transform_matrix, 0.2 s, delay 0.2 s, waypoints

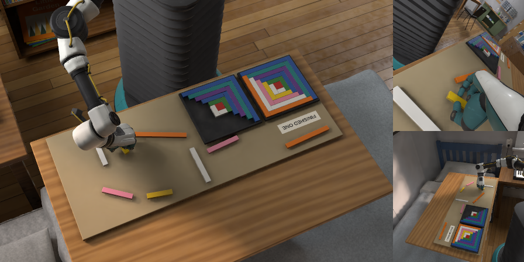R 267 -579 25, 0 0 -100, 21 98 0, 5, tips 18 32 106, 18 60 108, 7 45 62, -10 43 56, -22 42 50. Base. Camera 936 -1134 1563, -29 42 -86, 78 63 4
matrix: -0.977 0.213 0.000 0.267 0.213 0.977 -0.002 -0.579 0.000 -0.002 -1.000 0.025; gripper: 0.005; thumb: 0.018 0.032 0.106; index: 0.018 0.060 0.108; middle: 0.007 0.045 0.062; ring: -0.010 0.043 0.056; little: -0.022 0.042 0.050
base: 0.000 0.000 0.000

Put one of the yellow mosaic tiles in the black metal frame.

matrix: -0.977 0.212 -0.001 0.287 0.212 0.977 -0.002 -0.569 0.000 -0.002 -1.000 0.045; gripper: 0.000; thumb: 0.018 0.036 0.103; index: 0.019 0.054 0.104; ring: -0.010 0.043 0.055
base: 0.000 0.000 0.001
